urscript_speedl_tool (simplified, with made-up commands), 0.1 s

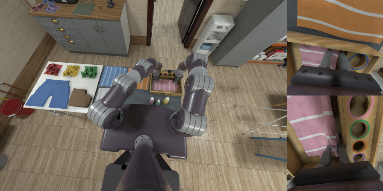R 315 857 489, 0 100 -1, 8 1 100, 26. L 113 863 507, 0 100 1, 9 -1 100, 26. Base. Camera 1710, 0 93 36, 100 0 0

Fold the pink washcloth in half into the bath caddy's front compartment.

right: speedl(in_tool([0.000, 0.000, 0.000, 0.00, 0.00, 0.00]), a=5)
right: rq_move(186)
left: speedl(in_tool([0.000, 0.000, 0.000, 0.00, 0.00, 0.00]), a=5)
left: rq_move(184)
set_base([0.000, 0.000, 0.00])
